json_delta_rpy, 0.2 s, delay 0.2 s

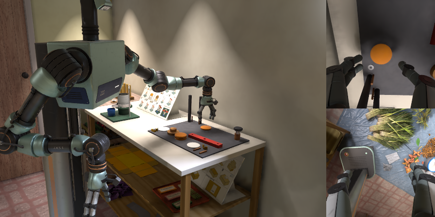R 185 -261 825, 0 -6 -100, 1 -100 6, 126, tips 0 -75 146, 12 74 147, -12 74 147. L 458 668 898, 0 0 -100, -64 -77 0, 81, tips 0 50 146, 12 -49 147, -12 -48 147. Base. Camera 609 -1024 1426, -24 93 -27, 97 25 1

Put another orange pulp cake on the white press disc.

{"left": {"position": {"x": -0.2, "y": 0.1, "z": -2.1}, "grip": 0.65}}
